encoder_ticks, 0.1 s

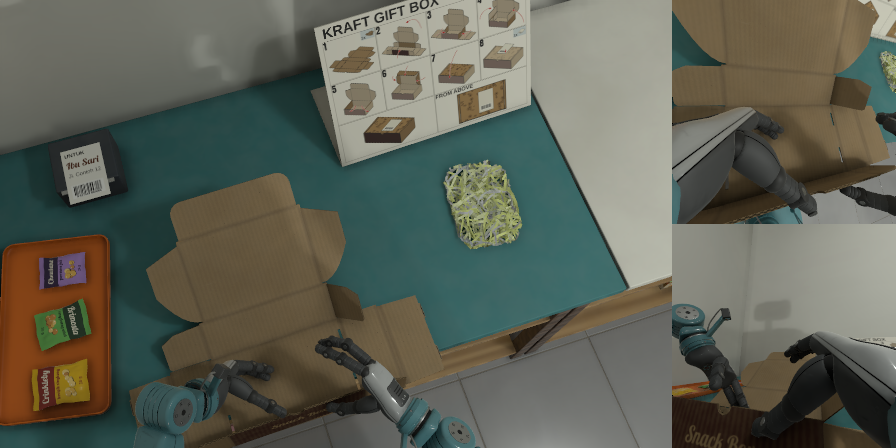R joints -12 16 -17 105 139 -19 -91, 407 -71 103, 47 79 -40, 73 -9 68, 96, tips 15 -10 122, 21 106 124, 4 106 125. L joints 23 12 -25 96 46 -82 63, 424 24 59, -41 -76 -50, -74 -5 67, 96, tips 15 12 123, 21 -106 124, 4 -106 125. Torso joints 330. Base. Camera 185 -13 1338, 36 -12 -93, -30 -95 0
1908,2230,1852,3246,3628,1828,1008,96,15,-10,122,21,106,124,4,106,125,2308,2188,1761,3135,2577,1118,2770,96,15,12,123,21,-106,124,4,-106,125,330,0,0,2048

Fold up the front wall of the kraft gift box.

1923,2232,1848,3233,3639,1830,1001,96,13,-7,123,21,106,124,4,106,125,2312,2184,1759,3105,2582,1117,2763,96,15,12,123,21,-106,125,-5,-134,116,329,0,0,2048
